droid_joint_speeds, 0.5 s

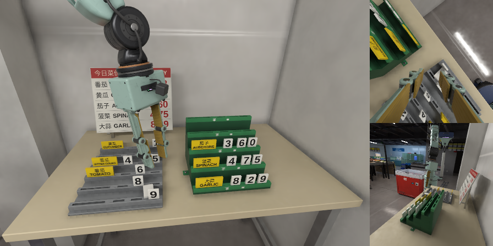R joints -21 30 106 -9 38 73, 752 249 140, 14 -5 -99, -70 -71 -7, 46. Torso joints 24. Base. Camera 783 -219 456, 11 90 -41, 99 -12 1

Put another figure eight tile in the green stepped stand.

[0.02, 0.06, 0.00, 0.04, 0.07, 0.64, 0.74, 0.000, 0.000, 0.000, 0.000]
